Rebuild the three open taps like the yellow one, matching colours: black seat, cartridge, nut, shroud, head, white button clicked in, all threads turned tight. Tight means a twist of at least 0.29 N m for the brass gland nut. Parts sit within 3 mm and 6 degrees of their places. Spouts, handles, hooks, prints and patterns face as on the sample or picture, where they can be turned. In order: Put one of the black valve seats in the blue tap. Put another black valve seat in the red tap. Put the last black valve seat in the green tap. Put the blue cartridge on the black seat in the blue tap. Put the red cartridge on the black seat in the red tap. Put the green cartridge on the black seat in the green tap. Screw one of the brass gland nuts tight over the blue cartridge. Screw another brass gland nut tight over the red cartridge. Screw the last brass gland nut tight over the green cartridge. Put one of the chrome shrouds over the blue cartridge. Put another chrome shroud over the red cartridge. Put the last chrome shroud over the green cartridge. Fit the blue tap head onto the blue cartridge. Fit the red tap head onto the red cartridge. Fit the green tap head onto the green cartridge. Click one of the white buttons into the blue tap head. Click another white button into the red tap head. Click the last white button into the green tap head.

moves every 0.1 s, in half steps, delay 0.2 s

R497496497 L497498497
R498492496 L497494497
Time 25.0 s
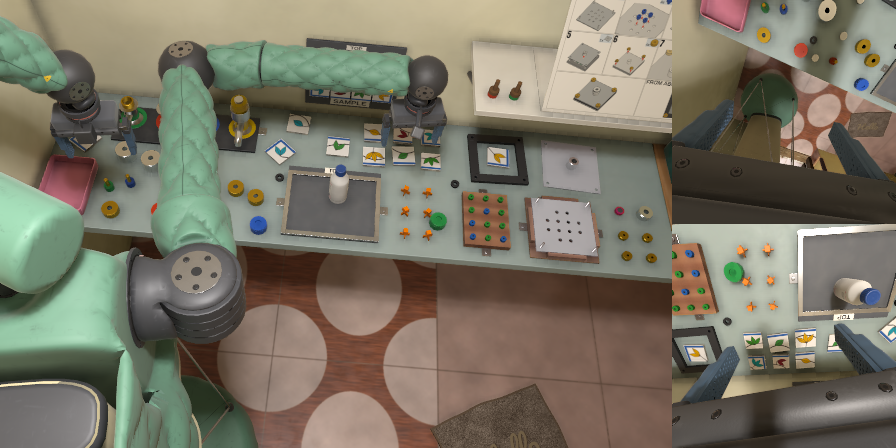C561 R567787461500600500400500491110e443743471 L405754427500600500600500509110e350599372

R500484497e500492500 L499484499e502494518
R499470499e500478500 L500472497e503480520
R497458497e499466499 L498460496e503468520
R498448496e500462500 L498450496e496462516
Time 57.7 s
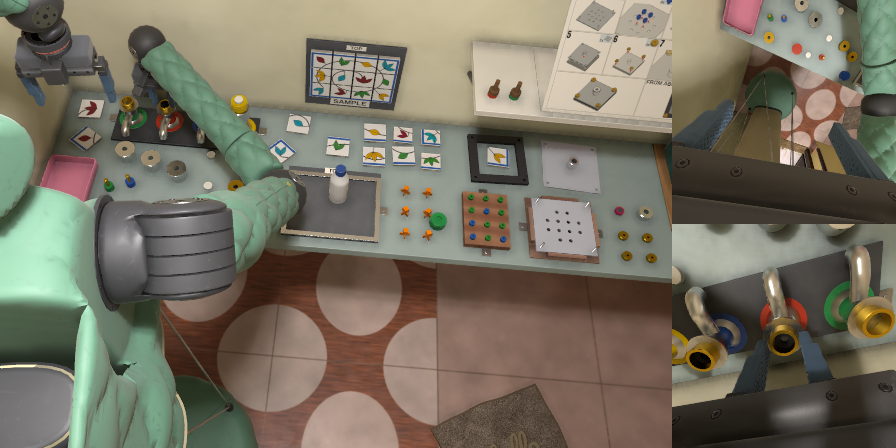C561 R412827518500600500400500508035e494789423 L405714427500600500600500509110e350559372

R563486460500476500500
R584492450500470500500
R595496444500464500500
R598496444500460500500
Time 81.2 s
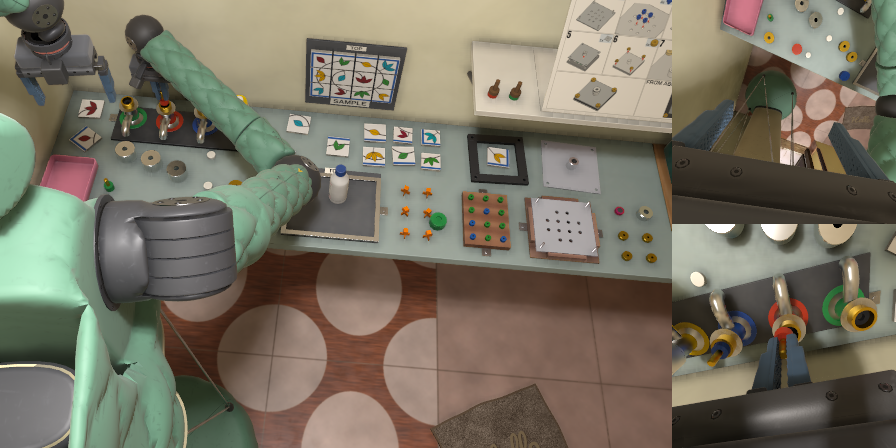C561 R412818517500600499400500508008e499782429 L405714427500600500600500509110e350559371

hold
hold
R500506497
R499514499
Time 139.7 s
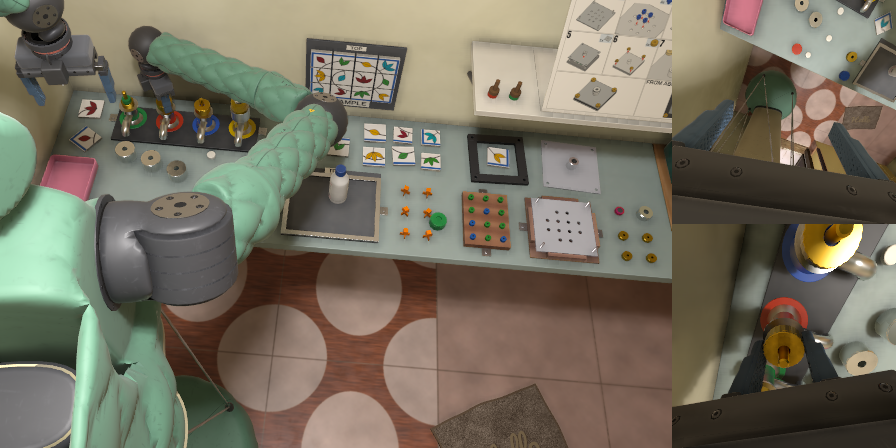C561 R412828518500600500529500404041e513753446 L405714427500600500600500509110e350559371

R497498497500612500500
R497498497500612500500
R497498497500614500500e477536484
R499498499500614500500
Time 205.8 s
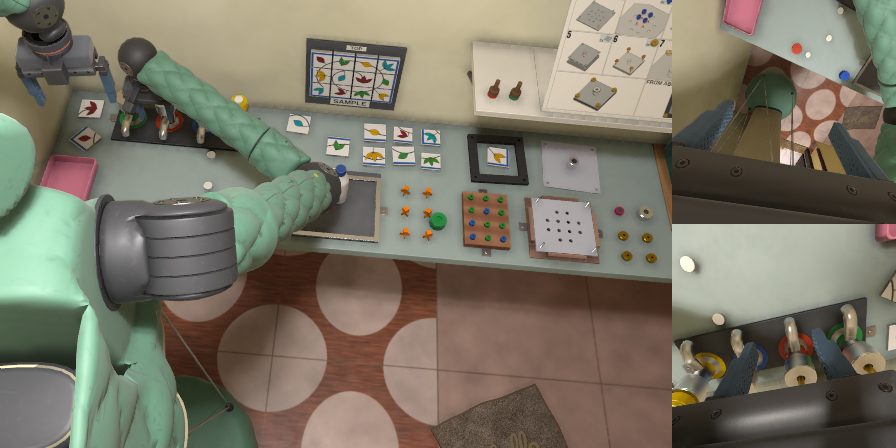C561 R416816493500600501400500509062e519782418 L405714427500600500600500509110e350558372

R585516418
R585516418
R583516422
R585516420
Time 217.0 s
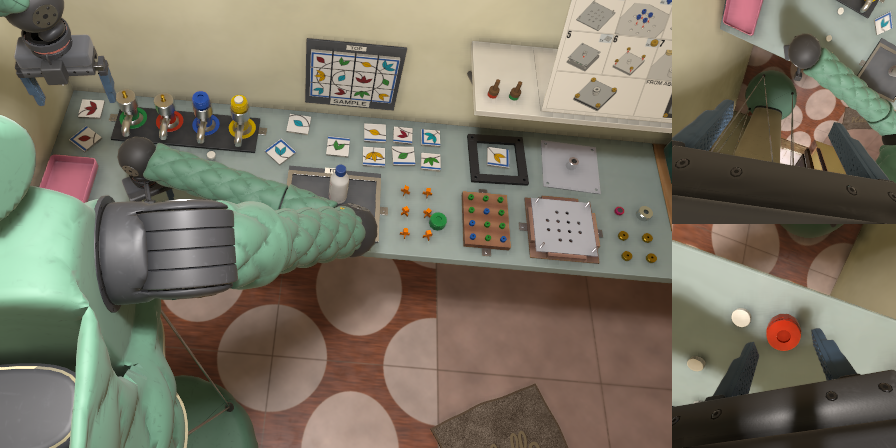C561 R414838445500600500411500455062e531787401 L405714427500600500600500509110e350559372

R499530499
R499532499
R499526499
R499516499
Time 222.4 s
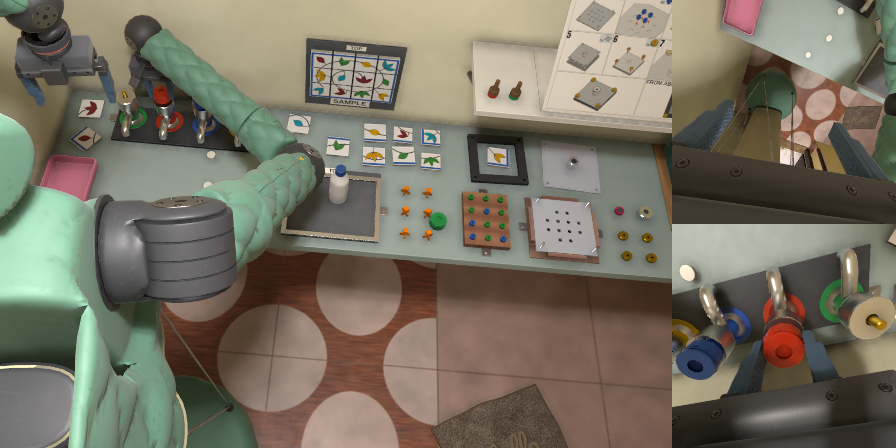C561 R411821518500600500400500508042e502777432 L405714427500600500600500509110e351558372

R498530496
R500532497
hold
hold
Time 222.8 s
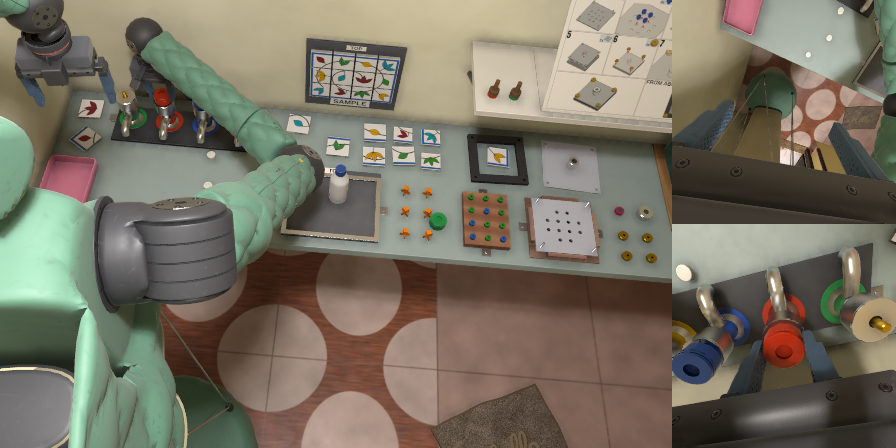C561 R411821518500600501400500508042e502777432 L405714426500600500600500509110e351559373

R500518497
R498506496
R498500496500502500500
R498498496500502500514
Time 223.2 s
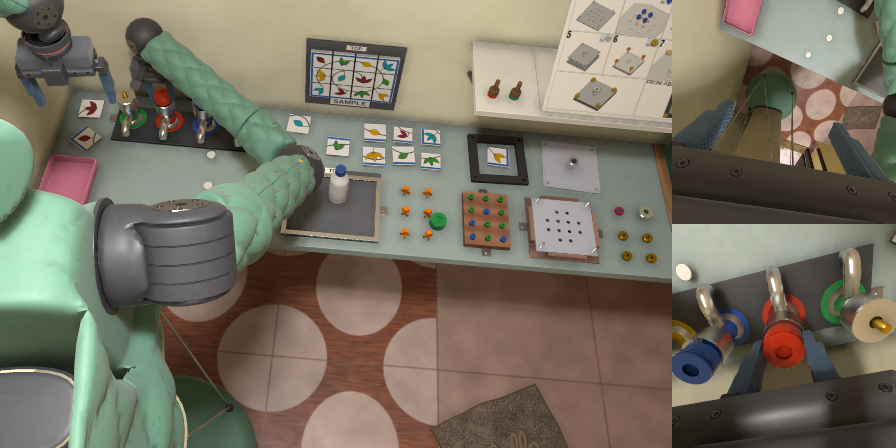C561 R411821518500600500400500508042e502777432 L405715427500600500600500509110e351559373

R498496496
hold
hold
R500494497
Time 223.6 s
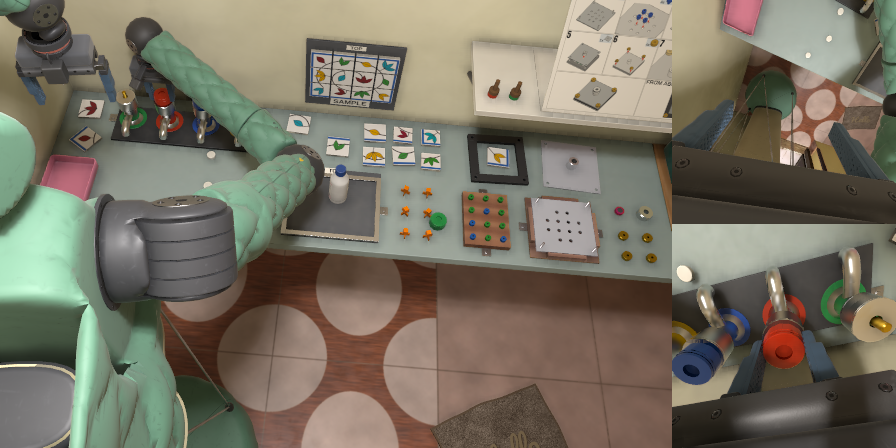C561 R411821518500600500400500509056e502778432 L405714427500600500600500509110e350558372

R500482497
R501468496
R508460486500498500500
R518460470e527490498
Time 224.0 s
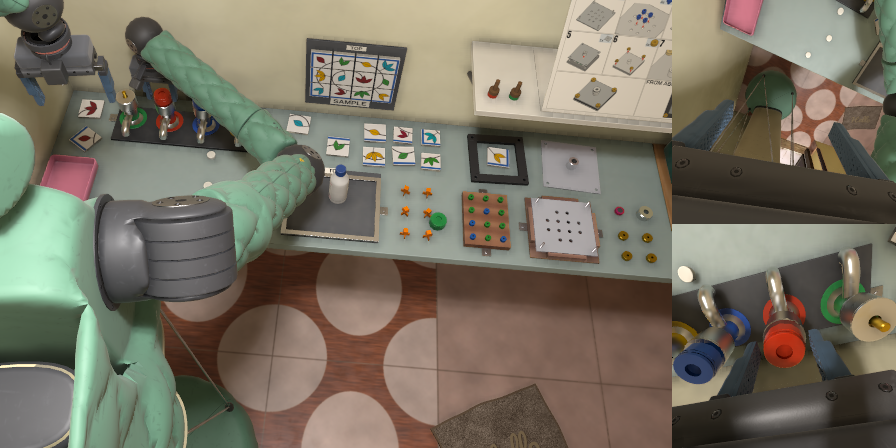C561 R412818518500600500400500509056e503777432 L405714427500600500600500509110e351558372

R537472447500498500500
R555484428500496500500
R568492415
R572492411500496500500
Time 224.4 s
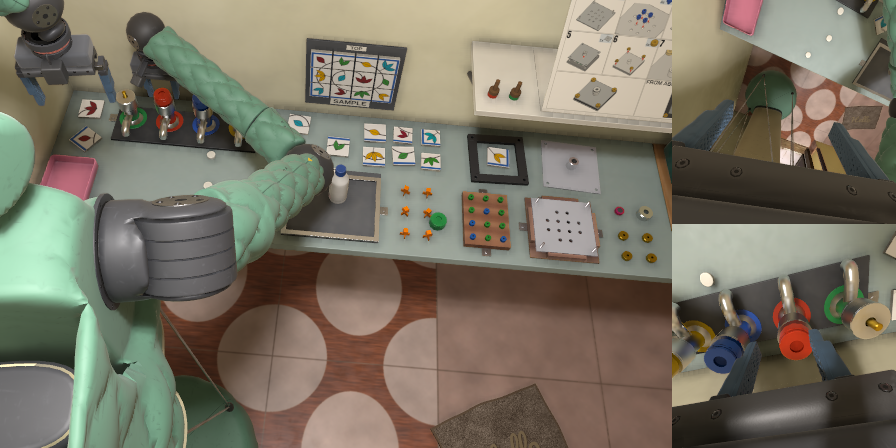C561 R417813511500600500400500507056e514777427 L405714427500600500600500509110e351558372

R576494412500496500500
R577494413499496499500
R579494418499496499500
R583494419499494499500
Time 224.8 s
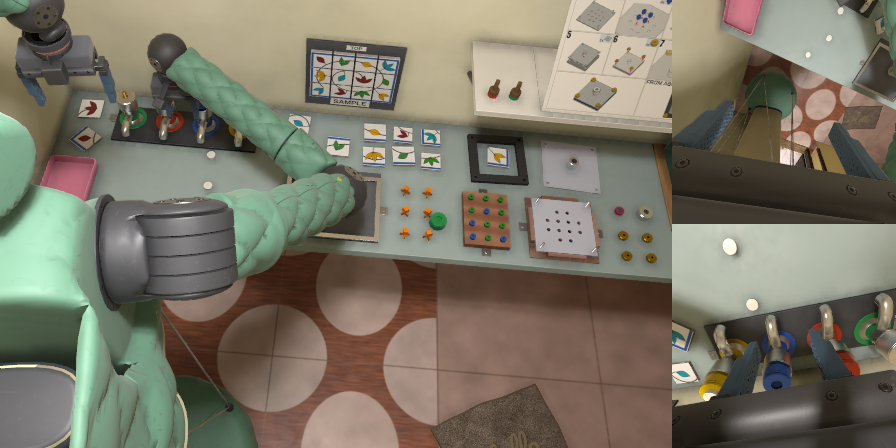C561 R433812493500600501400500504056e532777414 L405714427500600500600500509110e350558372

R585494423500494500500e593468437
R589494425500494500500
R590492429499494501500
R592492430497494500500
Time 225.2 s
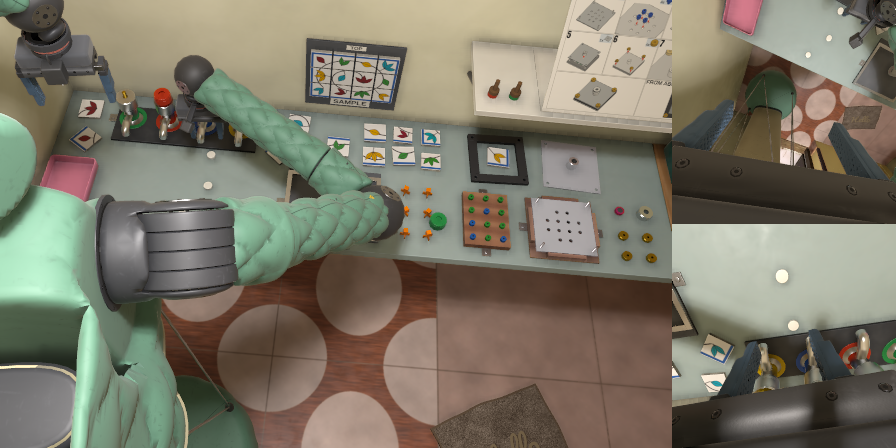C561 R450811477500600501400500501056e552771399 L405714427500600500600500509110e350559372

R593494434499494499500
R595494439499494499503
R598494441499492499500
R598492447500494500500
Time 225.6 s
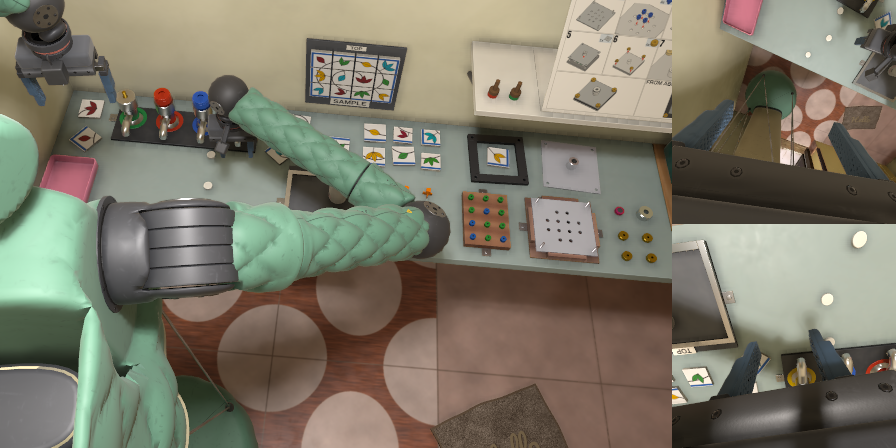C561 R470810463500600500400500496056e571758383 L405714427500600500600500509110e350559372

R602492448500494500500
R604492453500494500500
R604494455500492500500
R607494458500492500500
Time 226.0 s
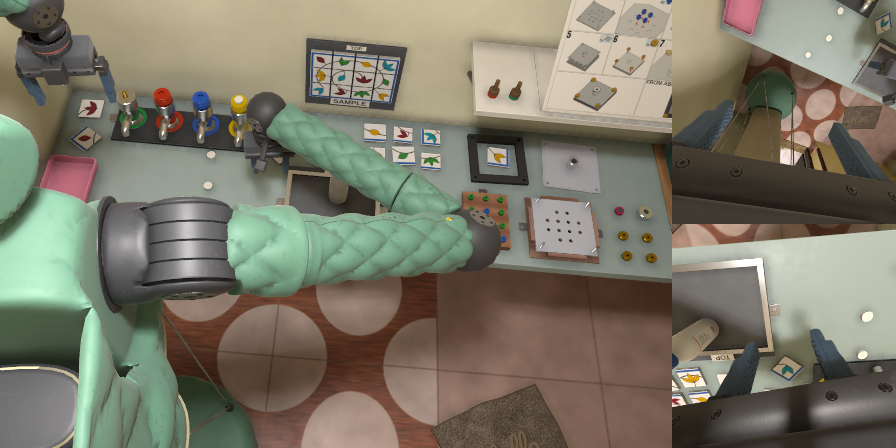C561 R491809452500600500400500491059e587736369 L405714427500600500600500509110e349559372

R607492464500494500503
R607492469499494499500
R607496472499494499500
R610500475500494500500
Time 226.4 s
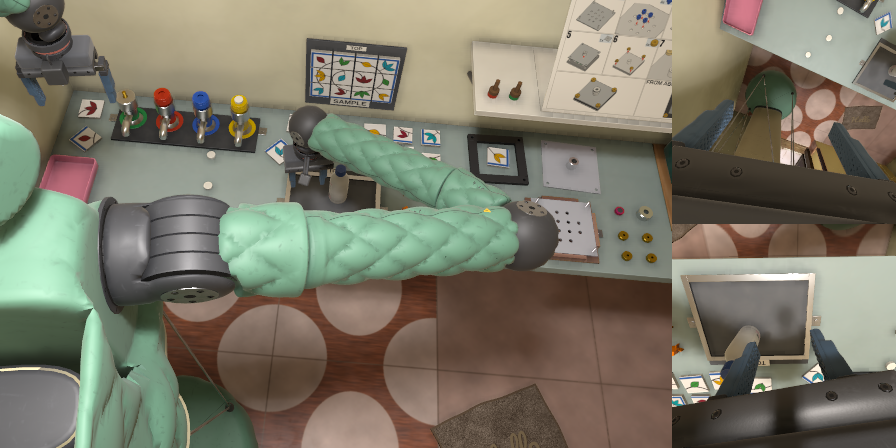C561 R514808444500600500401500486060e597705360 L405714427500600500600500509110e349559372

R611512479500494500500
R607526484500494500500
R607538486500494500500
R604538489501494499500
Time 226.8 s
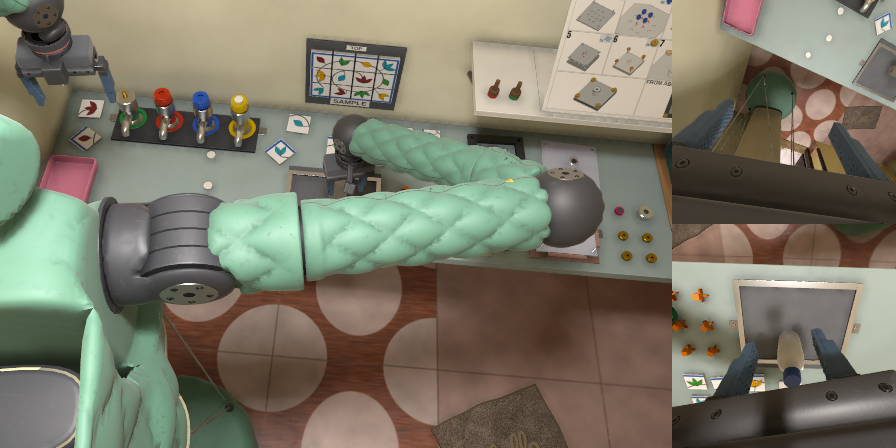C561 R537810440500600500402500481062e599681358 L405714427500600500600500509110e349559372

R603540491
R605540495500496500500
R602540498500496500500
R602542501500496497500
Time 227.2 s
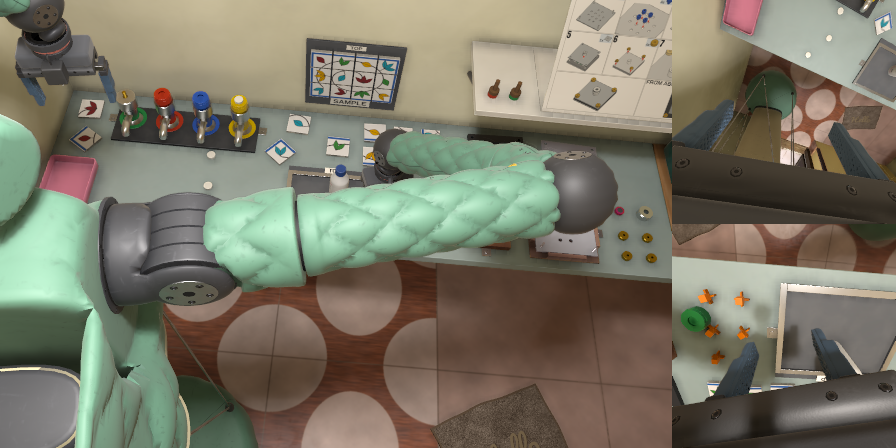C561 R559819438500600500402500478062e598675358 L405714427500600500600500509110e349559372

R599548504500496497500
R595550505
R584548505500498500500
R569538506
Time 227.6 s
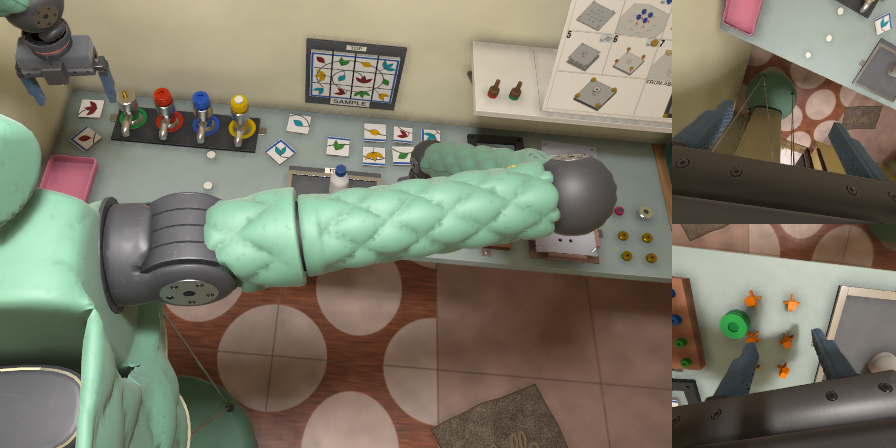C561 R580830439500600500403500475062e599680357 L405714427500600500600500509110e349559372

R550528503501498499500
R531516502
R514506500
hold
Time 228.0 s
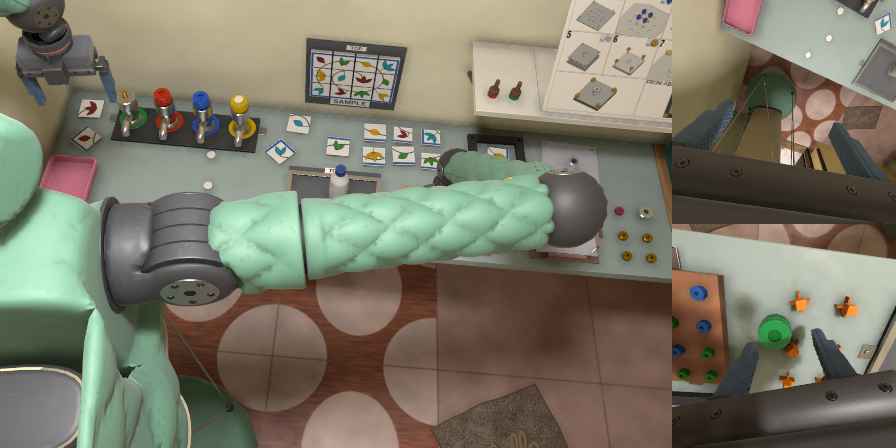C561 R595838440500600500403500474062e599687357 L405714427500600500600500509110e349559372

hold
hold
R499508499
R499520499
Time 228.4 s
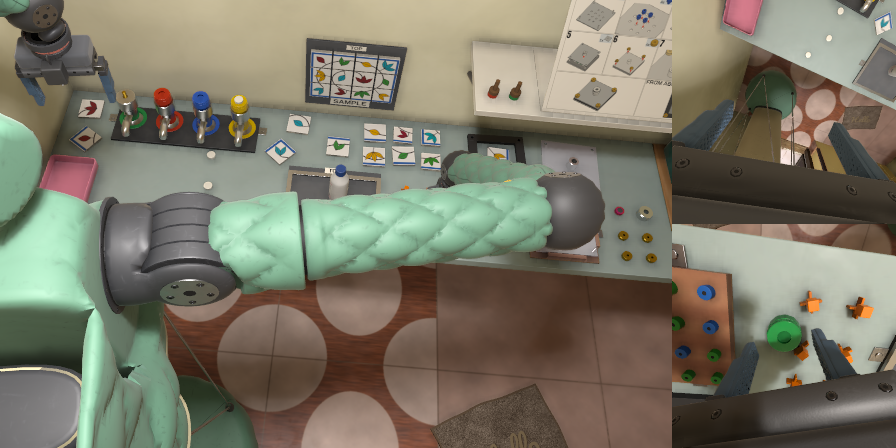C561 R595838440500600500403500474062e599687357 L405714427500600500600500509110e349559372

R499530499
R499530499
R496524499
R497514497
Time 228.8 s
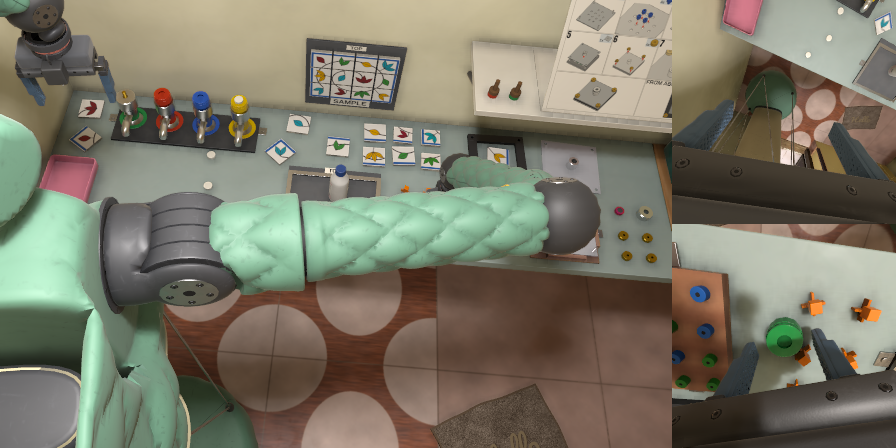C561 R595844440500600500403500474062e599694357 L405714427500600500600500509110e349559372

hold
hold
R499496499500500500460
R499496499500500500460
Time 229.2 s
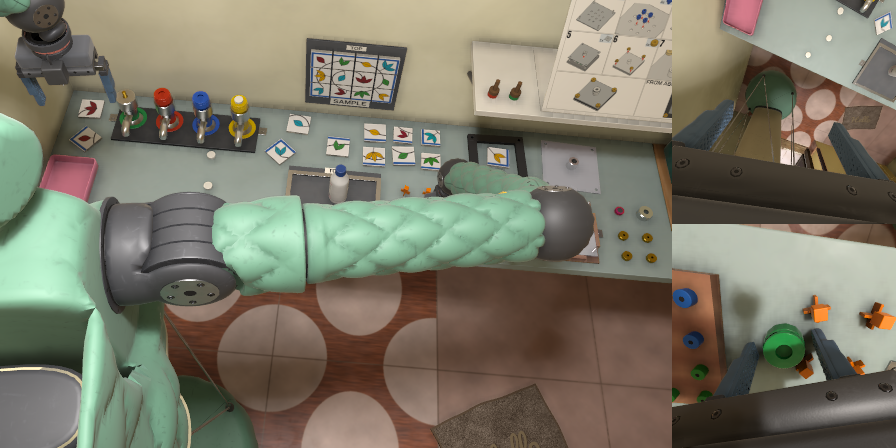C561 R595847440500600500403500474062e599696357 L405714427500600500600500509110e349559372

R499496499500500500460
R499496499500500500490
R499496499500500500490
R499496499501500499490
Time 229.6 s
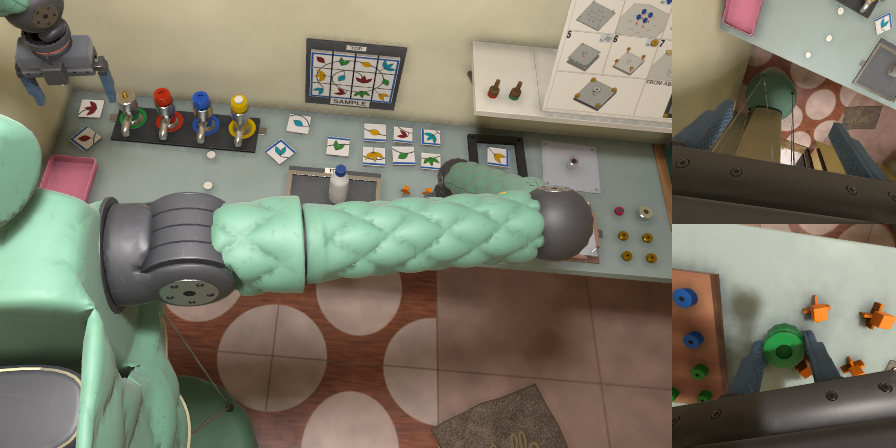C561 R595847441500600500403500474043e599696357 L405714427500600500600500509110e349559372

hold
R497496497500500500500
hold
hold
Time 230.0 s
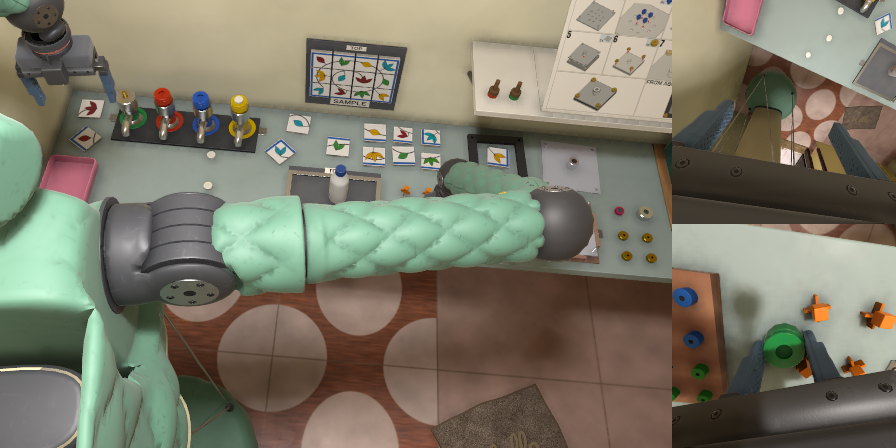C561 R595847441500600500403500474043e599696357 L405714427500600500600500509110e349559372

hold
R499480499
R497464497
R487440496
R472426495500502500500
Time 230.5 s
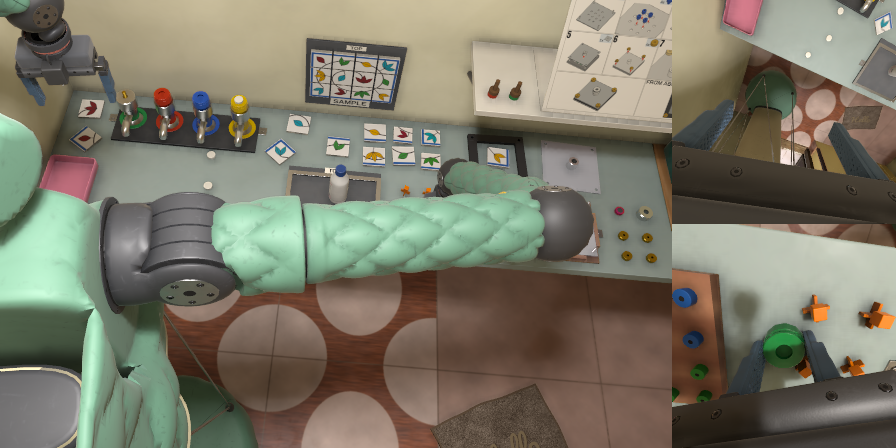C561 R595845441500600500403500474043e599693357 L405714427500600500600500509110e349559372

R450416494
R429422490500502500500
R408442489500502500500
R399466489500504500500
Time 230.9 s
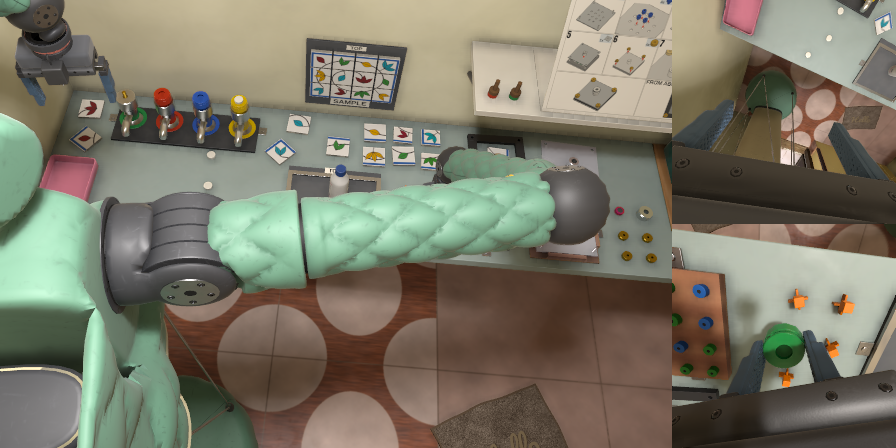C561 R588831440500600500403500475043e599677358 L405714427500600500600500509110e349559372

R391482492
R388488495500504503500
R387492497500504503500
R383490498500506500500
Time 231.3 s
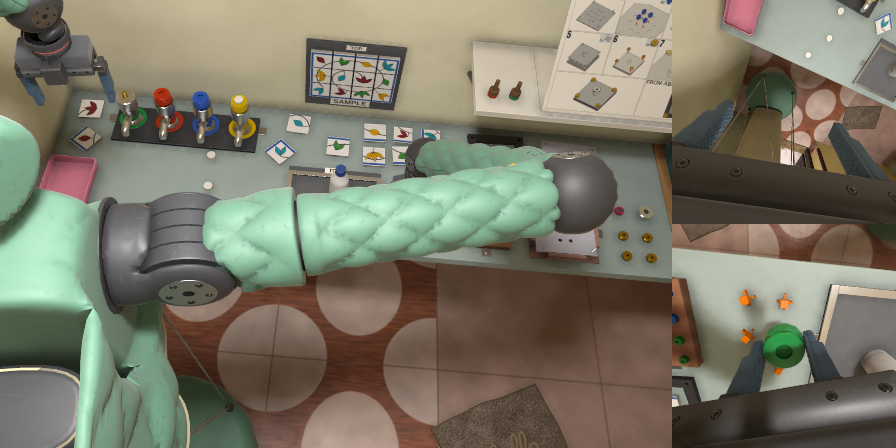C561 R567824438501600500403501477043e599678358 L405714427500600500600500509110e349559372

R383488501
R386488504500504500500
R383490507500506500500
R383490510501506501500
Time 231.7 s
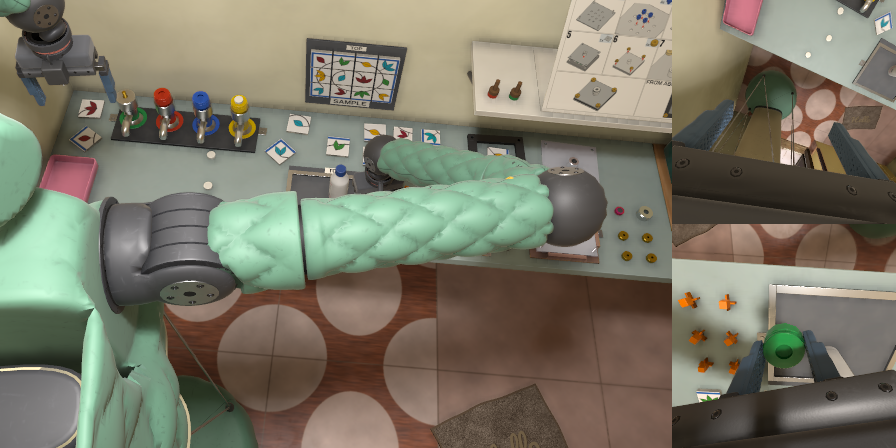C561 R543823439500600500402500480043e599691358 L405714427500600500600500509110e349559372

R386490512500506500500
R387490517500506500500
R387490519500506500500
R386488524500506500500e460624533
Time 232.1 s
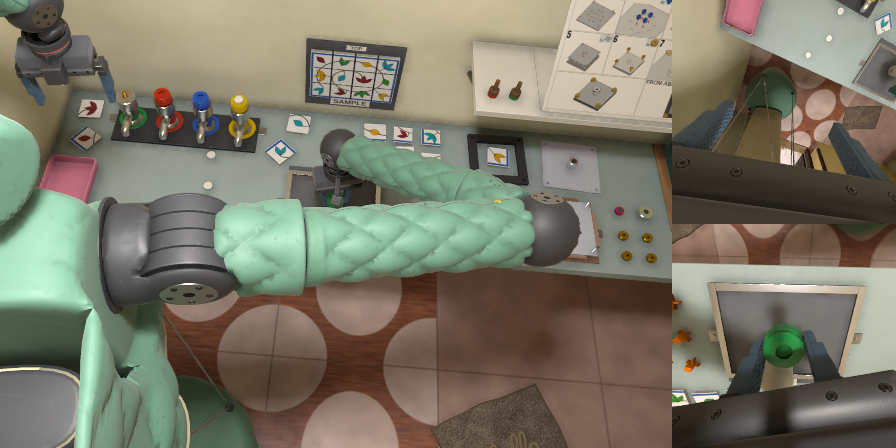C561 R517821442500600500401500485043e596714359 L405714427500600500600500509110e349559372

R387488525500506500500
R390490528500506500500
R389492529500506500500
R393490533501506501500
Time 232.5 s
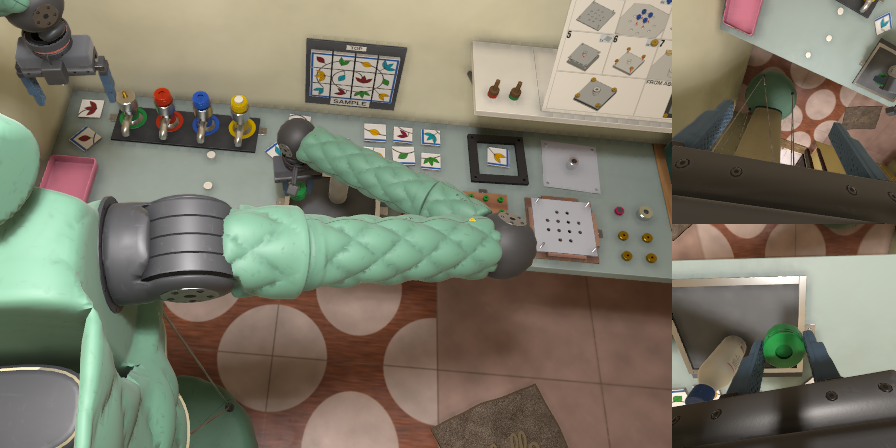C561 R493819448500600500401500490043e586740367 L405714427500600500600500509110e350558373

R395488538501506501500
R392490540500506500500
R393488545501506499500
R395488546501506499500
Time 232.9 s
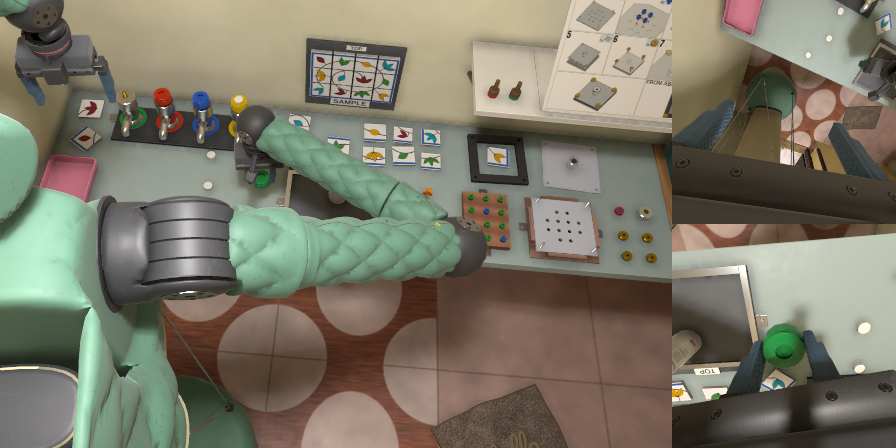C561 R472818456500600500400500494043e571760380 L405714427500600500600500509110e350558372

R395488549501506501500
R398488552501506501500
R402490553
R405490556500504500500
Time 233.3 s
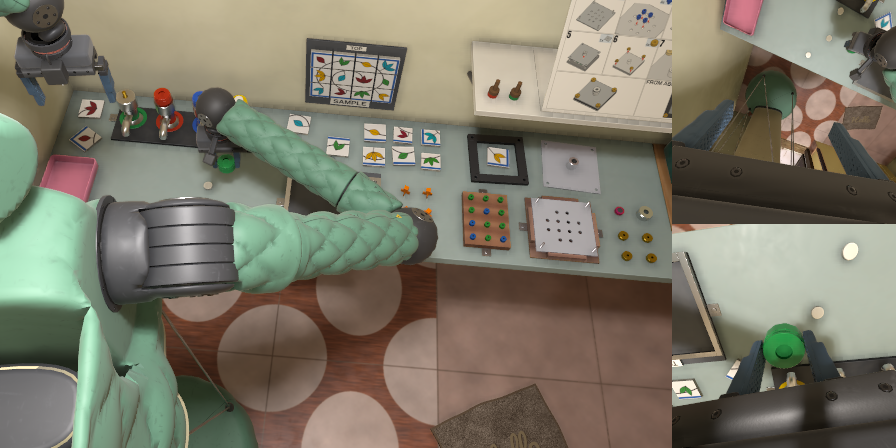C561 R450816467500600500400500499043e551774394 L405714427500600500600500509110e350558372

R405490559500506500500
R404488560500506500500
R407488563503506500500
R408488567e405506573
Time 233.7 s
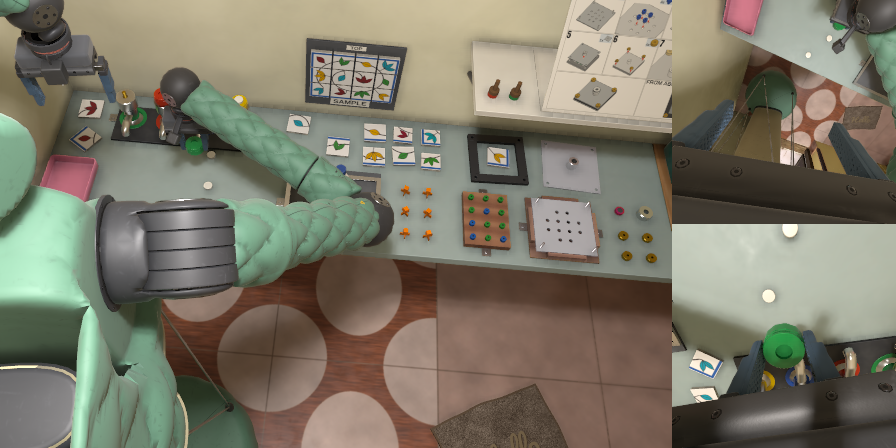C561 R430815480500600499400500502043e531781409 L405714427500600500600500509110e350558372

R410488568500504500500e405498573
R414488570500504500500
R412488574501504501500
R417490575503504500500
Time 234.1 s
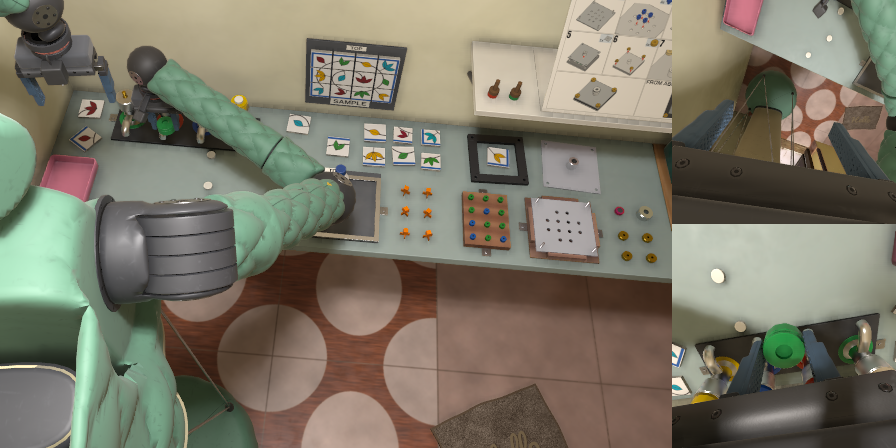C561 R412813494500600499400500505043e512782423 L405714427500600500600500509110e350559372

R420488575
R424488574
R432494568501502501500
R443502556
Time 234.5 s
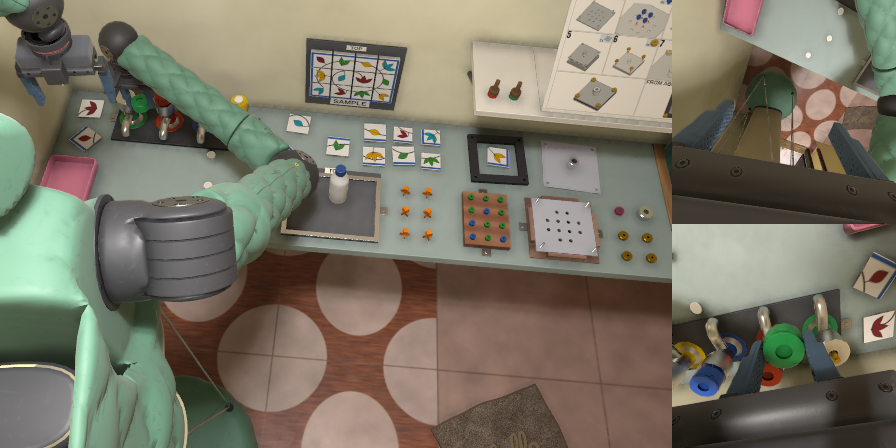C561 R397811509500600500400500507043e492778434 L405714427500600500600500509110e351558372

R463508539
R476510525
R490508510
hold
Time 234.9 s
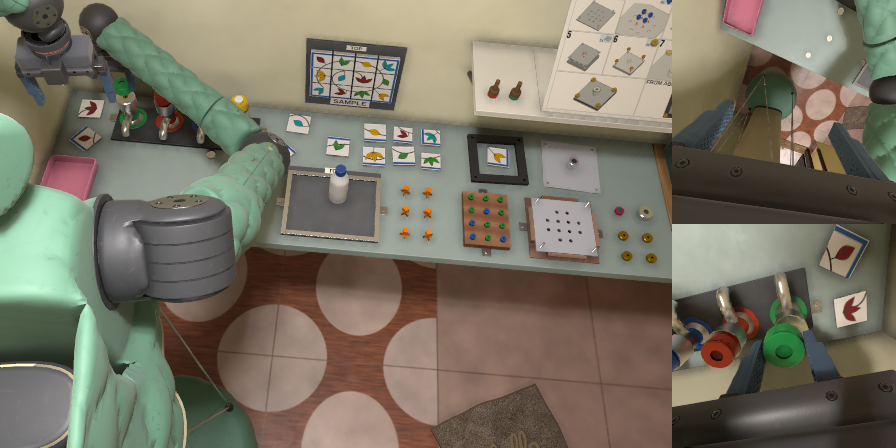C561 R387813520500600500400500508043e482776439 L405714427500600500600500509110e351558371

hold
hold
hold
hold
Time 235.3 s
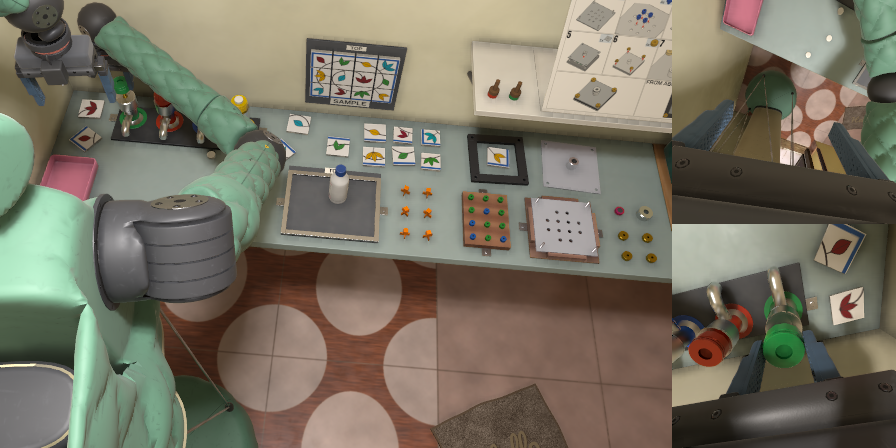C561 R386813521500600500400500508043e481776439 L405714427500600500600500509110e351558371

R497506497
R498514496
R498516496
R500512497
R499514499
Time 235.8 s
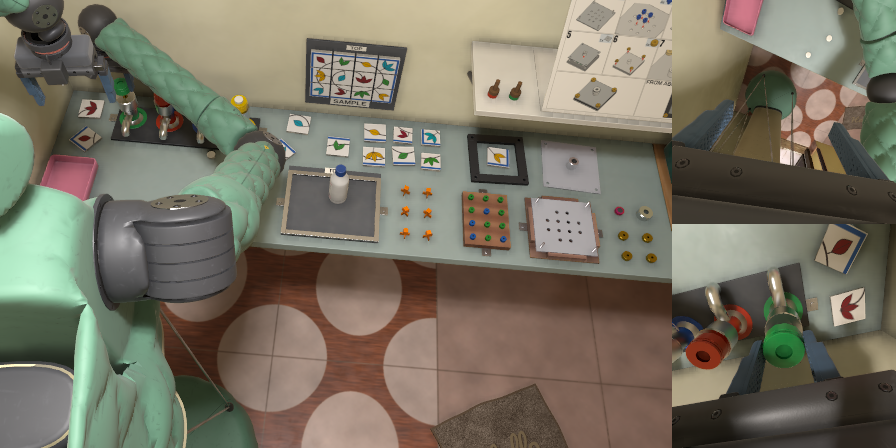C561 R386816520500600500400500508043e481776439 L405714427500600500600500509110e351558372

R499516499
R499518499
R500522497e492498503
R500526497
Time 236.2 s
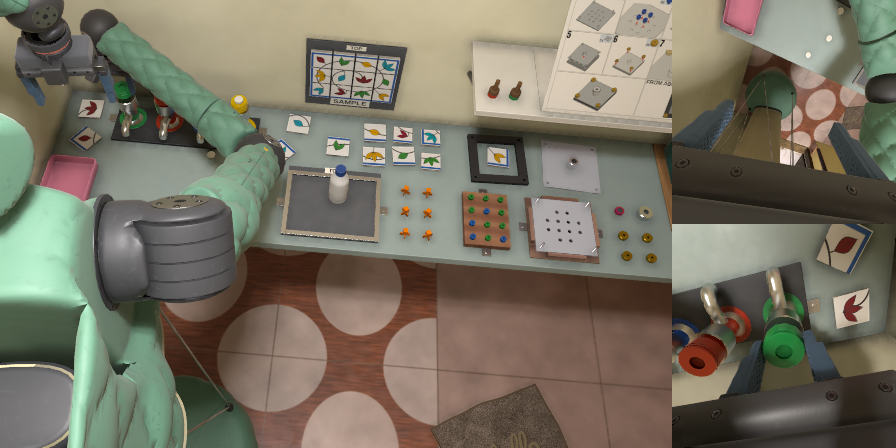C561 R386818521500600500400500508043e481777438 L405714427500600500600500509110e351558372

R500528497
R500530497499502499500
R500530497
R500532497
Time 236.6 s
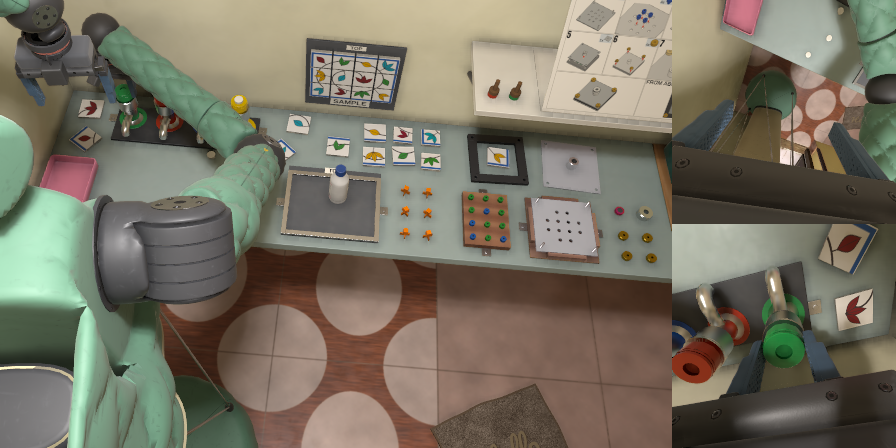C561 R386821521500600500400500508043e481777438 L405714427500600500600500509110e351558372

hold
hold
R500518497
R500506497
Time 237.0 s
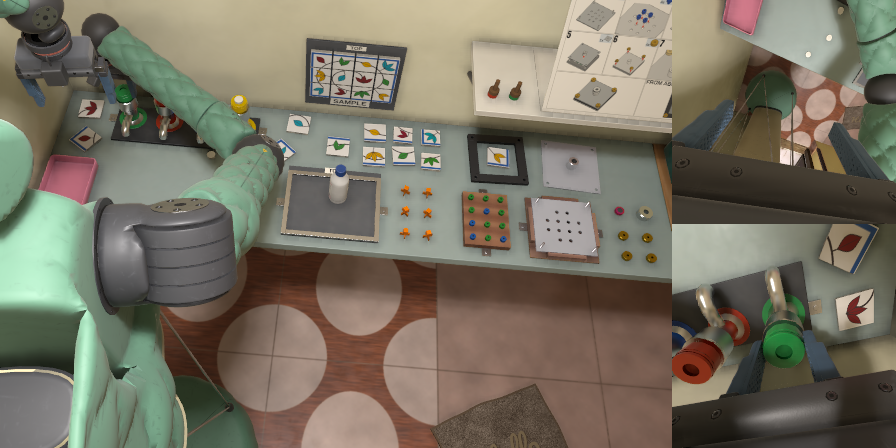C561 R386821521500600500400500508043e480777438 L405714426500600500600500509110e351559373

R498500496
R498498496500500500513
R498496496
hold
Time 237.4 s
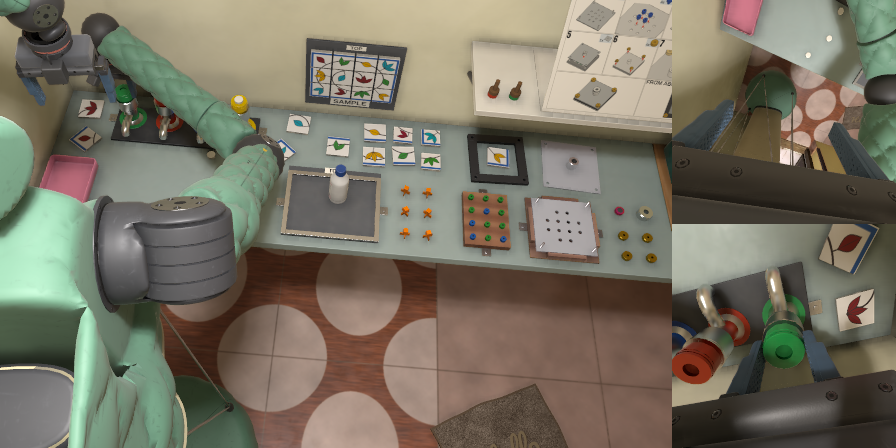C561 R386821521500600500400500509043e480777438 L405715427500600500600500509110e351559372

hold
R499494499
R499484499
R503470497
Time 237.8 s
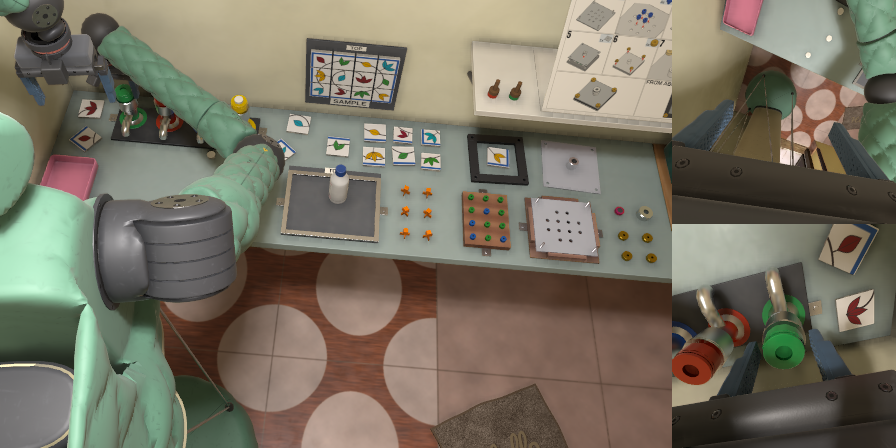C561 R386821520500600500400500508056e481777438 L405714427500600500600500509110e351558372

R511462491
R524462484
R546472472
R566486463500500500497
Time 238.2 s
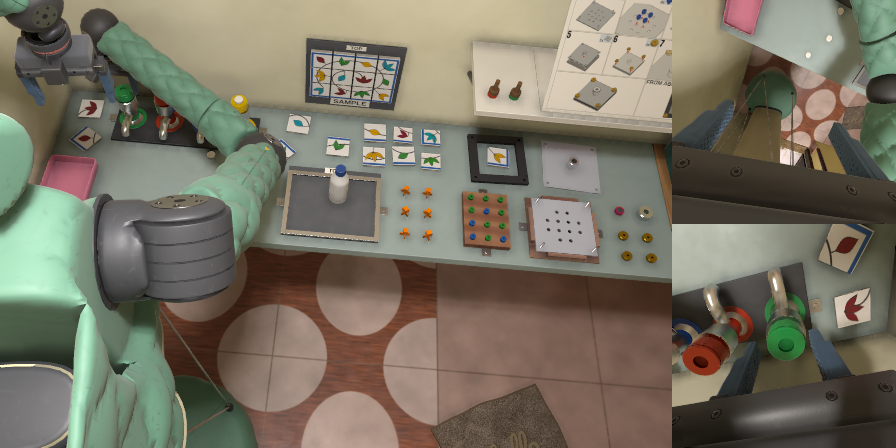C561 R388816520500600500400500508056e484776438 L405714427500600500600500509110e351558372

R582496454e579508470
R589498450
R592498450500500500497
R591502449500500500492
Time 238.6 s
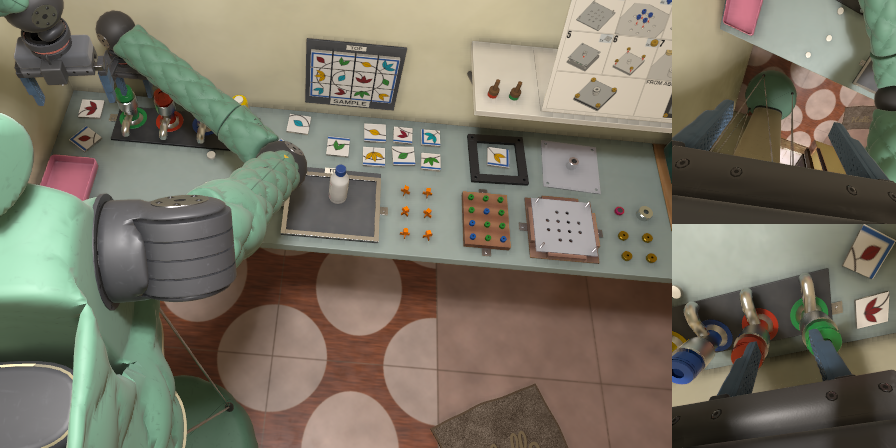C561 R405813511500600500400500508053e501778431 L405714427500600500600500509110e351558372

R588516449
R585532452499500499497
R578546456
R577554457
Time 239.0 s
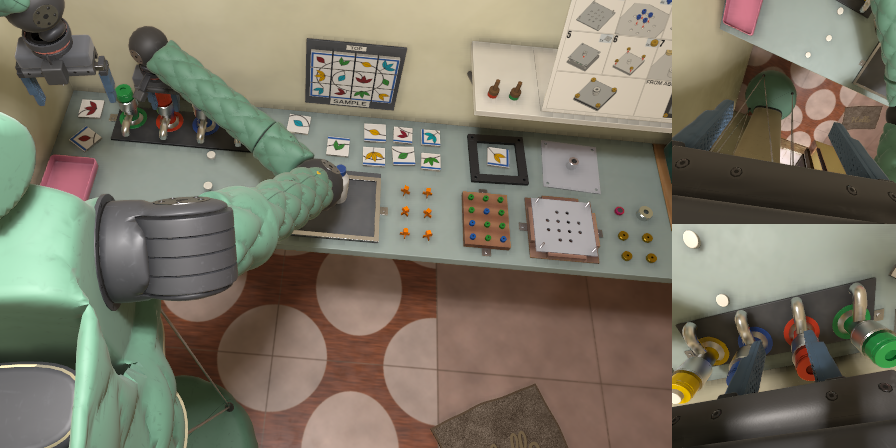C561 R423817500500600501400500508042e519780420 L405714427500600500600500509110e350558372

R574556457
R567556462e556500454
R546556472e536500465
R527556484500500500497e515506478
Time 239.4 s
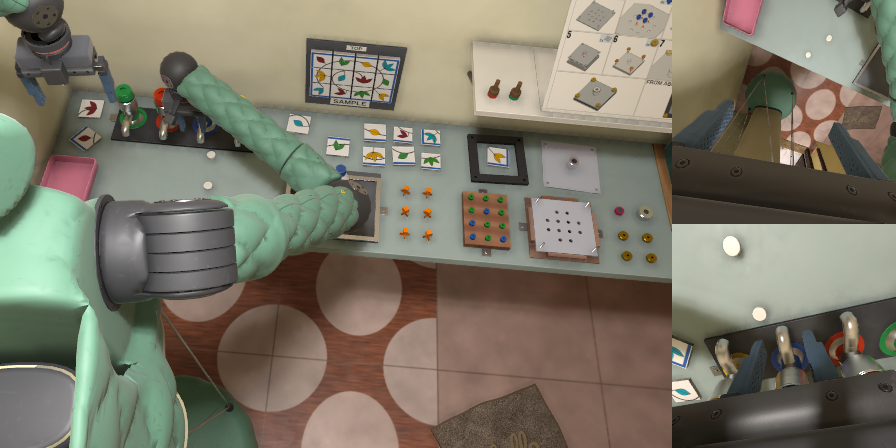C561 R437827493500600500400500508042e532781408 L405714427500600500600500509110e350558372

R510544493
R501530496
R497514497
hold
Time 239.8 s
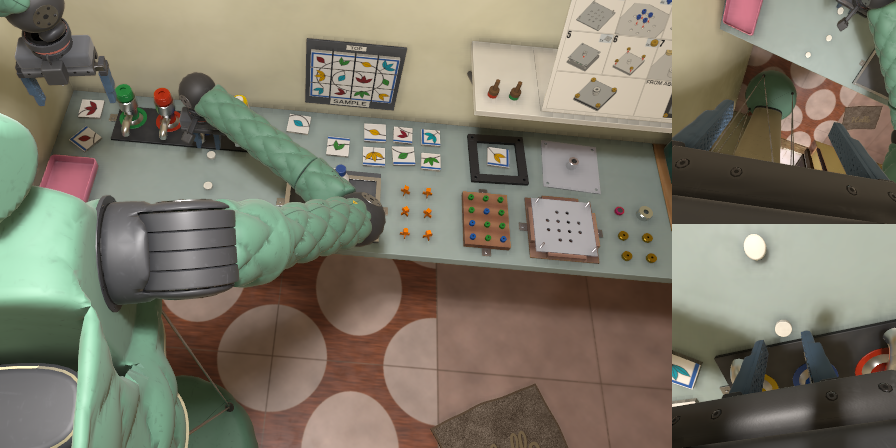C561 R443838490500600500400500508039e534783404 L405714427500600500600500509110e350559372

R500498497
hold
hold
hold
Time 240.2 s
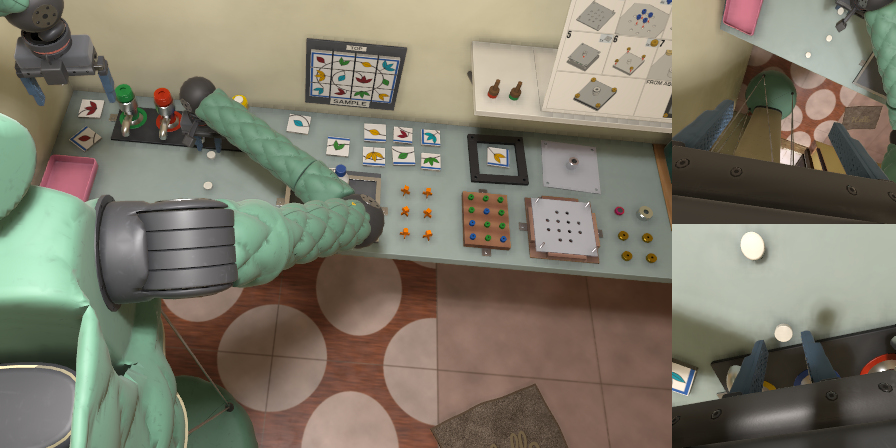C561 R443839490500600500400500508039e534783404 L405714427500600500600500509110e350559372

hold
R499506499
R499518499
R499526499
